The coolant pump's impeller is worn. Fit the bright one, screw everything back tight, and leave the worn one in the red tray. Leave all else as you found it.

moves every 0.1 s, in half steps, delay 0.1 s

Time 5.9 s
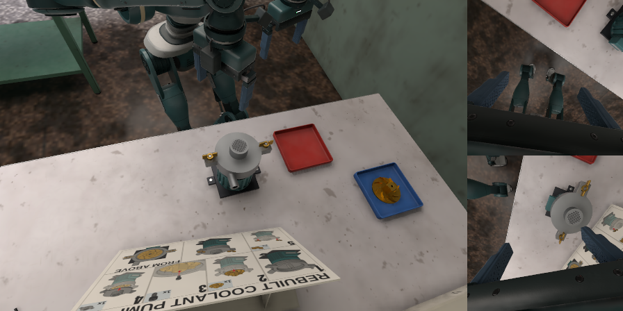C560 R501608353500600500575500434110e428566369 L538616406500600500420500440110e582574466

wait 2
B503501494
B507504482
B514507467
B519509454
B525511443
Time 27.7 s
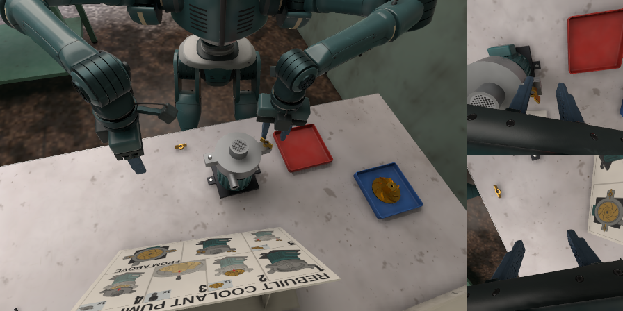C560 R457629325500600500529500404068e404573378 L533639347501600500600499493038e595573388

L517500442
L539500466
L547500497
L542500530
L525500552
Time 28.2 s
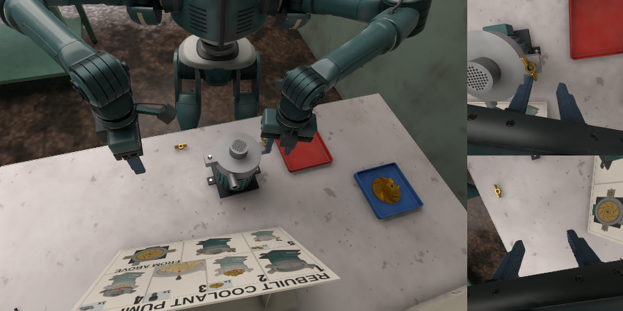C560 R457629325500600500529500404068e404573378 L537639338500600500600500492039e594576386

L498498561e524486523
L473498552e500484507
L457498522e476488489
L452500490
L464500460
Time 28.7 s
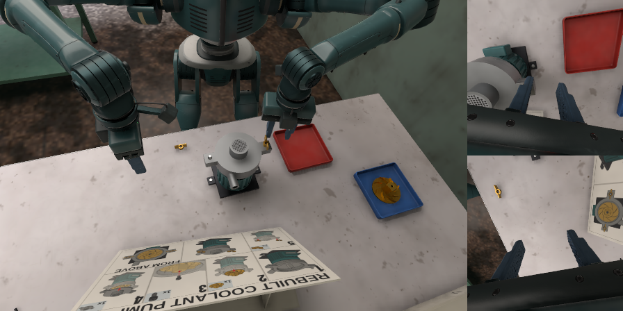C560 R457629325500600500529500404068e404573378 L536639349500600500600500493038e598573390

L478500445500502500482
L489498469
L491498506
L494496517
hold
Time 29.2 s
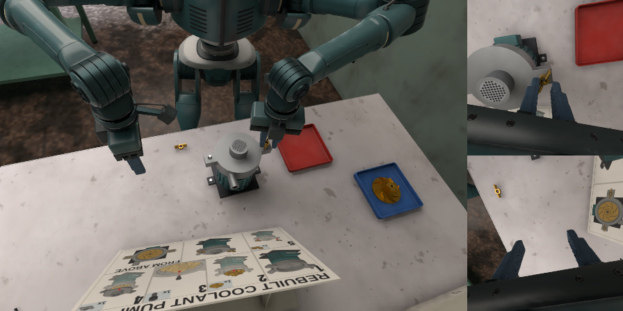C560 R457629324500600500529500404068e404573378 L530638343501600500600500492020e591574385

L500500500
L501500498500500500480
L502500501
hold
hold
